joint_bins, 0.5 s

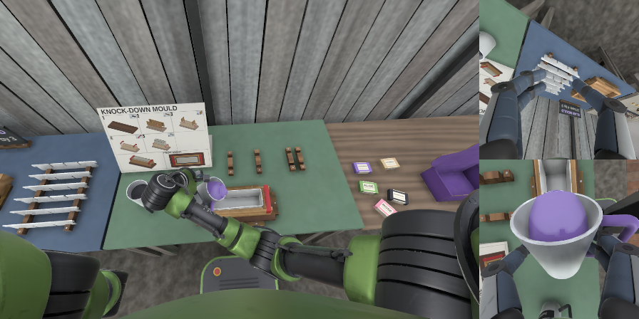R joints -61 16 98 -47 -104 -145, 383 102 1008, 1 -41 -91, -100 -1 0, 77, tips 0 -47 145, 12 47 147, -12 47 147. L joints 84 14 133 -7 -103 -142, 162 666 1158, 33 17 -93, -47 88 0, 39, tips 0 29 145, 12 -28 147, -12 -27 147. Torso joints 714. Base. Camera 100 -1 1704, 51 -4 -86, -7 -100 0

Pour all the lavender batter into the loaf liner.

137 113 150 151 144 142 125 128 128 128 128 128 128 128 128 128 128 128 128 128 128 128 81 128 128 128 128 128 128 128 128 128 128 128 128 128
